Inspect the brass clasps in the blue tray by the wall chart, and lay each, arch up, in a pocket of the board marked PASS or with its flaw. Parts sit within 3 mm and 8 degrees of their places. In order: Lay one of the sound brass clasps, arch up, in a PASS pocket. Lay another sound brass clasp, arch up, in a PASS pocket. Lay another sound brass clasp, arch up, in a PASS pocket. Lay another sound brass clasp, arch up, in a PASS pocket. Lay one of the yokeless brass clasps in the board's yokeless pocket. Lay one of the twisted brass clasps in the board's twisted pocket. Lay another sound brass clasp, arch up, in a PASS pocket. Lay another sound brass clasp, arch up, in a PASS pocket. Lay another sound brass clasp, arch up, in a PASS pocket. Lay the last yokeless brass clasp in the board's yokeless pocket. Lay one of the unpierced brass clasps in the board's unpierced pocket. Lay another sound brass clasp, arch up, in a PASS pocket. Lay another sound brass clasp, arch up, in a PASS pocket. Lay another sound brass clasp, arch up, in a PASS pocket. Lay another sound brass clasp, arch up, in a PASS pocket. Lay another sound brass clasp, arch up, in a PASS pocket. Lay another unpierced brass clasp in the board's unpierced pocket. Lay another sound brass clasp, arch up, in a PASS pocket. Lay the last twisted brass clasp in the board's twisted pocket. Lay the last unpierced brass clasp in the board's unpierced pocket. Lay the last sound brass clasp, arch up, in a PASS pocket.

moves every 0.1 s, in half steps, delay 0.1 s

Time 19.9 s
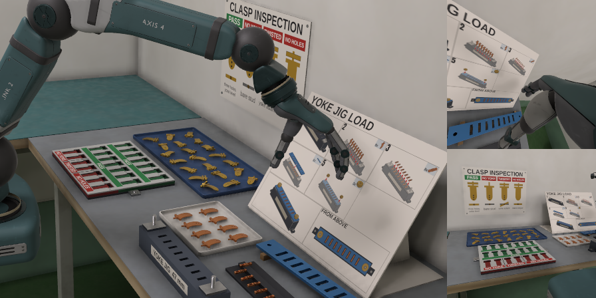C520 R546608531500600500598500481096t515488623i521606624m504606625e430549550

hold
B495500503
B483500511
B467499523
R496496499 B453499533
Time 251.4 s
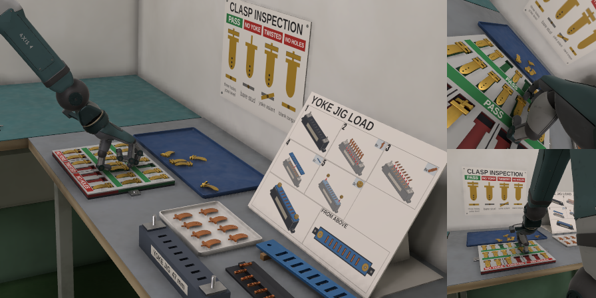C520 R445661637503600494589500546025t516519606i516575608m506545565e364543600

R500504500500500500500t500501500i500499500
R500502500t500499500i499501500
Rt500497501i499503500
Rt499497501
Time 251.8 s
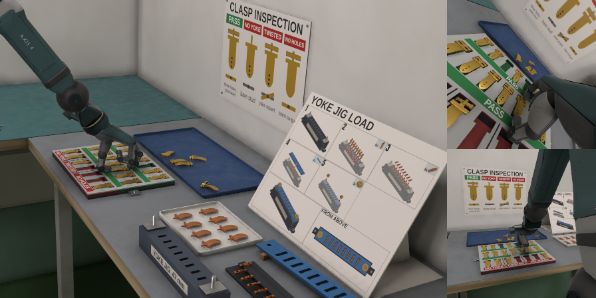C520 R445661637503600494589500546027t516518607i516575607m506545565e365544601

Rt500498500
Rt499499500i500502500
hold
Rt501500500
Ri500501501
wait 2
R500492500501502502500
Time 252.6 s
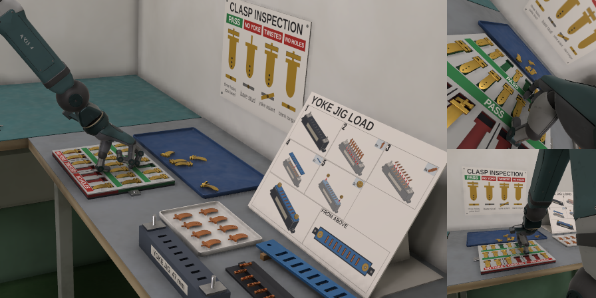C520 R445661637503600494589500546030t516516607i516578607m506545565e365544601

R503482501499502504500t499497504i498506507m500500502
R511466507498502507500t500492513i499515517m500499505
R525458517499502509500t499484516i500514515m500500506
R549464531499502509500t498486512i501507508m500500506
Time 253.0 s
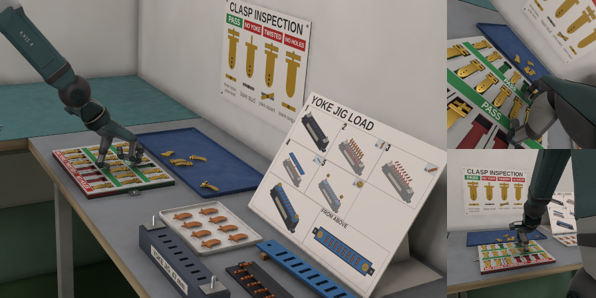C520 R447656638500600494589503545042t516510616i514591622m506544568e363543600

R571476545500502511500t500492505i500503502m500500504
R585488555498502511500m500499503
R588494558500500511500t500498500i500501500
R588496558499500509500
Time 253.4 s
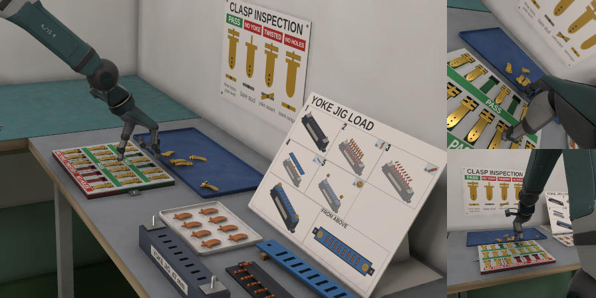C520 R461652647491599493589511544055t516499625i515596626m506543573e376549606

R583498555499502509500
R571502545499502509500
R555504536499502509500
R536508523500502506500
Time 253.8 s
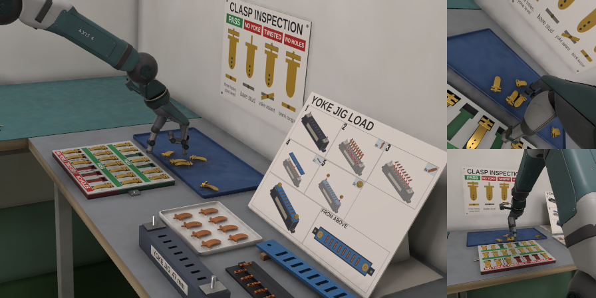C520 R477652657484598491589518543057t515497625i515596626m506543574e389559613

R519512512499502504500
R506508504501502502500
hold
hold
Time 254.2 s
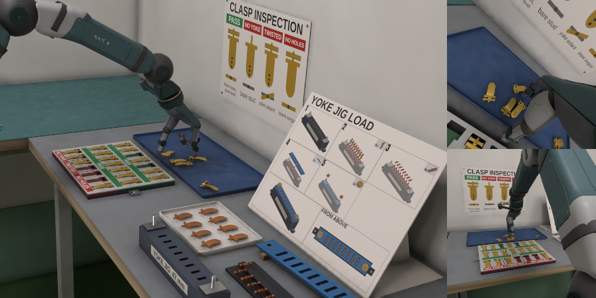C520 R480654660481598491589521541057t515497625i515596626m506543574e392562615

hold
R500500500
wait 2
R500510500
R500518500
R500518500
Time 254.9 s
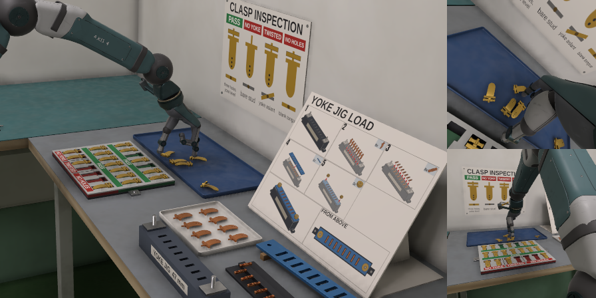C520 R480655660481598491589521541057t515497625i515596626m506543574e393562615

R499510503
R495504515500496500500
R491502529500494500500
R491500535500494500500
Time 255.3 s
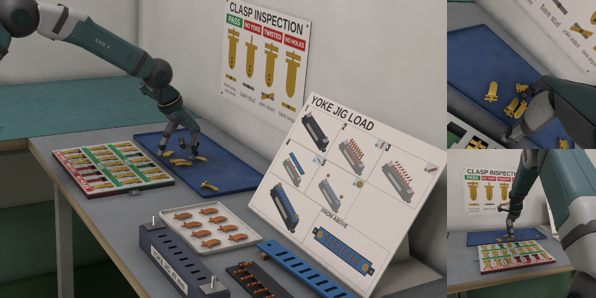C520 R480657662481598491588521543057t515497625i515596626m506543574e393563616

R491500535500494500500
R492498539500494500500
R495498540500494500500
R497490527500496500500
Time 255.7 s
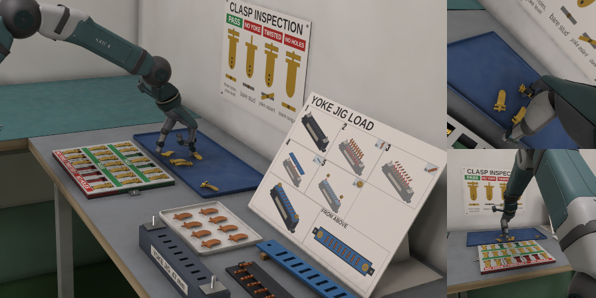C520 R478657669481598490586521546057t515497625i515596626m506543574e393565620

R497482510
R498474501
R500478500
R500486500
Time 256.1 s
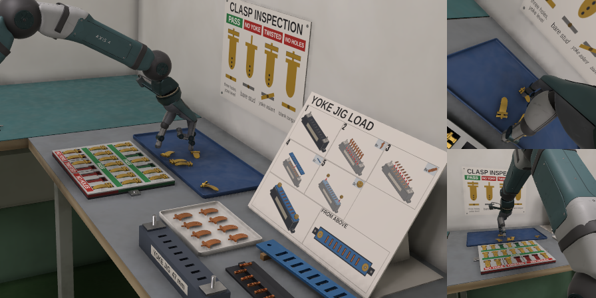C520 R478653672482598490585521548057t515497625i515596626m506543574e392564620

hold
R500498500
hold
hold
hold
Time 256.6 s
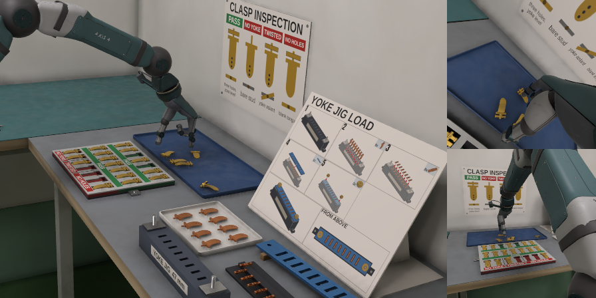C520 R478652672482598490585521547057t515497625i515596626m506543574e392563619

R508502497
R517504494500502500500
R530506487500504500500
R536508483500506500500
R533506484
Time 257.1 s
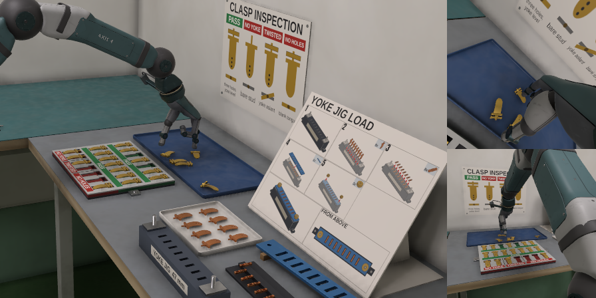C520 R482653670481598490586521546057t515497625i515596626m506543574e395566619

R524506489500504500500
R513502493
hold
hold
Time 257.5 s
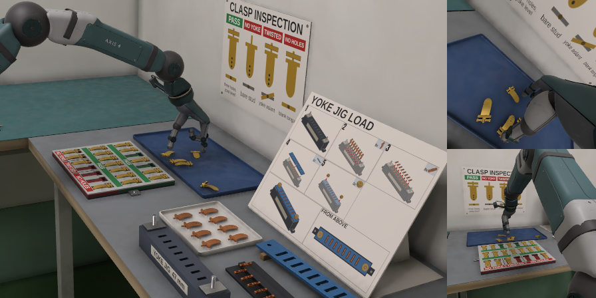C520 R486654668481598491587521544057t515497625i515596626m506543574e397568619

hold
hold
R500510500
R500518500
R500518500
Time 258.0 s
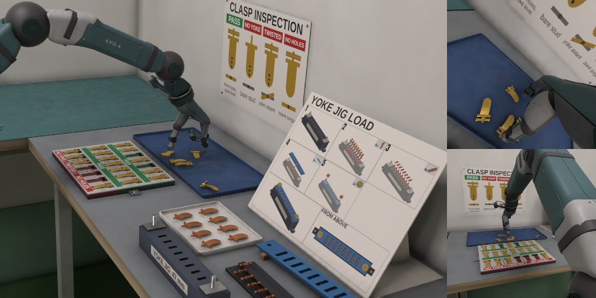C520 R486655668481598490587521544057t515497625i515596626m506543574e398569619

R497510499
R484502497
R470500494
R463500496501498497500
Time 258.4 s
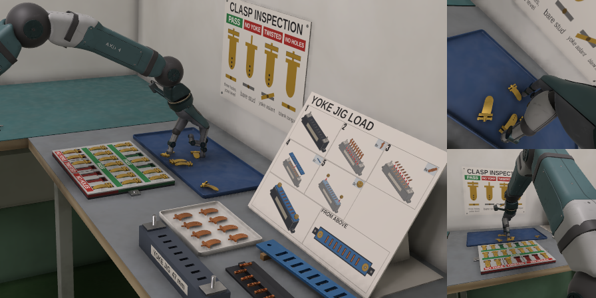C520 R484657667481598491587521544057t515497625i515596626m506543574e396567619

R462500501500496500500
R468500507500496500500
R475498509500496500500
R487490507499494498500
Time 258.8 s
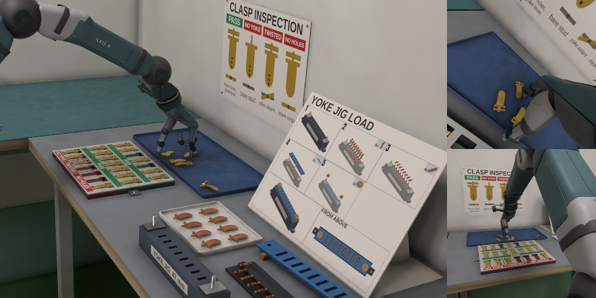C520 R477657668482598491587520546057t515497625i515596626m506543574e392563618

R498484507500492494500t500505500i500495500
R517492517501486485500t500509496i500489491
R534506530501478478500t500511490i500489489
R543520538498474475500t501512484i501490483
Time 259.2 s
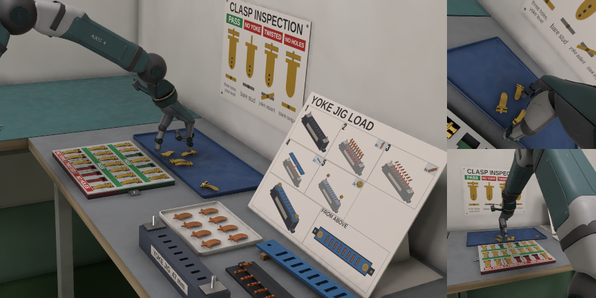C520 R479655670490599490584514553044t515505623i515585621m506543574e392563619

R540526537497474473500t501509492i500499499
R528522524498480477500t499504499i500495498m500500498
R514516514500486483500t500501496i500499497m500500501
R505510507t499501497i500498497m500501500
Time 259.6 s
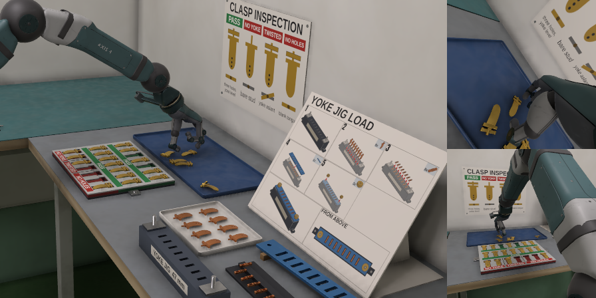C520 R487660677508599488575502566031t515515613i515579613m506543573e395567622

R501504504501498496500t500502497i500499499m500500497
Rt500500497i500500497m500500501
Rt500499501i500500499m500500501
Rt500499499i500501498m500500502
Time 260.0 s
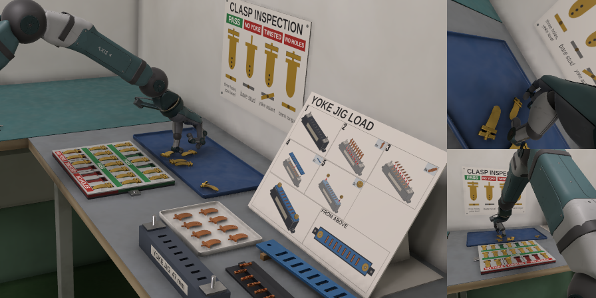C520 R487660677512599488574499567030t515516608i516578608m506543574e395567622

Rt500500499
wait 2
R499510498498498501500
R501518497497496499500
R502518499
R500512500
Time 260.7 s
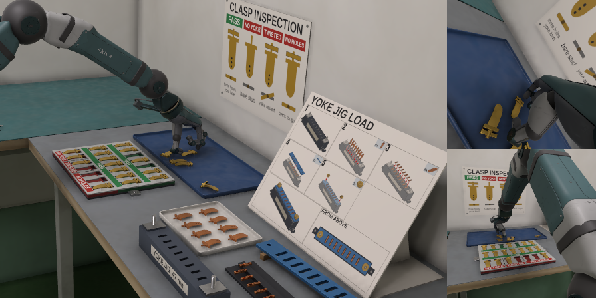C520 R487663677512598487573500568030t515516607i516578608m506543574e395568622

hold
hold
Rt501503499i501495500
Rt501504499
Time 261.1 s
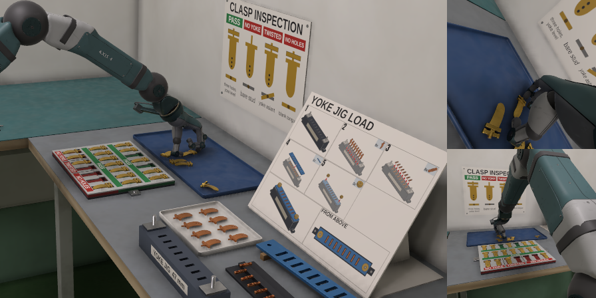C520 R487664677512598487573500568029t516517607i516577608m506543574e396568623

Rt501506499i501495500
Ri501495500
Rt500501500i500498500
Rt500503499i500496498m500500497
hold
